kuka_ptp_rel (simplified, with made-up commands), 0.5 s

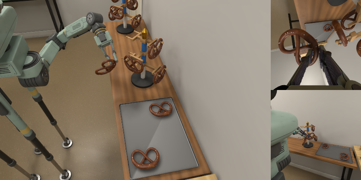R joints -85 81 59 118 50 75 -126, 627 26 241, 26 -79 -55, 95 12 28, 20. Torso joints 602. Base. Camera 599 -762 871, 12 66 -74, 98 -19 0

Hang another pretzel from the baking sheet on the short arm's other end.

PTP_REL {A1 -6.02, A2 -1.84, A3 3.33, A4 -14.29, A5 -8.63, A6 -0.73, A7 -15.33}
GRIP(16.1)
SET_torso({t1 2.0})
